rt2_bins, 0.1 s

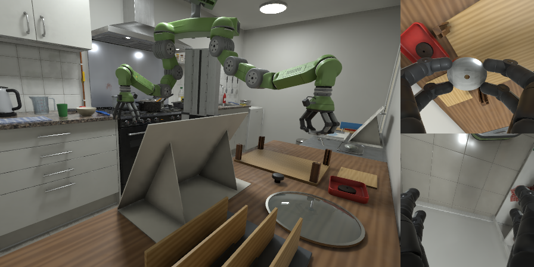R 383 -252 1000, 0 0 -100, 0 100 0, 126, tips 18 -74 147, 18 74 147, -18 74 147, -18 -74 147. L 374 710 1033, 0 0 -100, -72 -69 0, 37, tips 18 27 130, 18 -26 131, -18 -27 131, -18 27 131. Base. Camera 1276 595 1192, -90 -38 -22, -40 92 4

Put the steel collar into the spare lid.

0 128 128 128 128 128 128 0 128 128 128 128 128 128 128 128 128 128 128 128 128 128 128 128 128 128 210 128 128 128 128 128 128 128 128 128 128 128 128 149 124 133
